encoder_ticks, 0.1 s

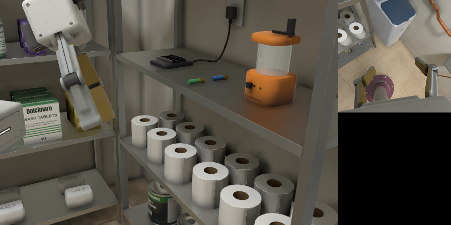R joints -14 4 142 -59 19 -133, 421 20 86, 45 -18 -88, 28 -90 33, 126. Camera 643 -408 280, -25 90 -36, 96 27 1
1889,2093,3663,1375,2264,535,126

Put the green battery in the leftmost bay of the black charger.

1834,2112,3622,1579,2257,369,111
